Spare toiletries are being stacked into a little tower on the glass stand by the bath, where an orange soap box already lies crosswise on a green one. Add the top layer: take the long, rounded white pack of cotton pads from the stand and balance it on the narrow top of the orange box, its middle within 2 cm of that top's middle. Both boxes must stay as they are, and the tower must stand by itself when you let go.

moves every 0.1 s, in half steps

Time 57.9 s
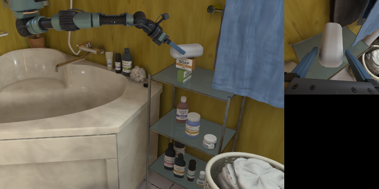C528 R549606553576561523528501404080e425569538

R449450487498496501500e454448459
R444446486499492503500e453458462
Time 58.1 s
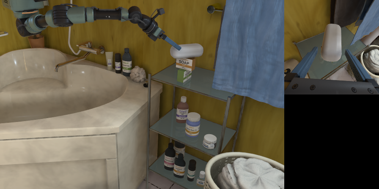C528 R542599551576561524530500404080e420563533

R439444486498484505500e456470467
R437448485498478508500
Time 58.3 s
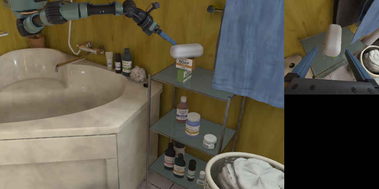C528 R537594550574562527534500406080e415559529

R439454486496478509500
R446462489496478509500
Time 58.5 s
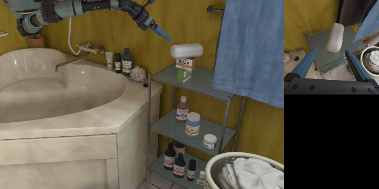C528 R530589548569565531542500409080e411557526

R459474493498482508500
R475484496498488505500
